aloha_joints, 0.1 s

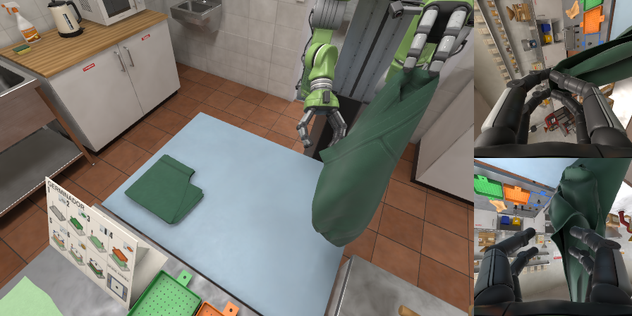R joints -14 7 48 92 155 112 46, 631 -9 1271, 73 39 -56, -47 88 0, 54, tips 18 -35 146, 18 35 146, -18 35 146, -18 -34 146. L joints -15 58 35 82 106 146 113, 668 100 1549, 89 0 -46, -45 17 -87, 0, tips 17 1 142, 18 -9 147, -18 -8 146, -18 3 142. Torso joints 826. Base. Camera 1151 22 1764, -55 -32 -77, -51 86 1
[-0.266, 1.006, 0.605, 1.437, 1.858, 2.555, 1.964, 0.00, 0.017, 0.001, 0.142, 0.018, -0.009, 0.147, -0.018, -0.008, 0.146, -0.018, 0.003, 0.142, -0.243, 0.120, 0.834, 1.612, 2.709, 1.954, 0.794, 0.43, 0.018, -0.035, 0.146, 0.018, 0.035, 0.146, -0.018, 0.035, 0.146, -0.018, -0.034, 0.146, 0.826, 0.000, 0.000, 0.000]

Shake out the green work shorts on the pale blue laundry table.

[-0.266, 1.006, 0.606, 1.438, 1.858, 2.555, 1.963, 0.00, 0.019, -0.018, 0.130, 0.018, 0.031, 0.118, -0.018, 0.031, 0.118, -0.018, -0.028, 0.120, -0.248, 0.130, 0.818, 1.601, 2.717, 1.931, 0.806, 0.43, 0.018, -0.034, 0.146, 0.018, 0.035, 0.146, -0.018, 0.035, 0.146, -0.018, -0.035, 0.146, 0.826, 0.000, 0.000, 0.000]
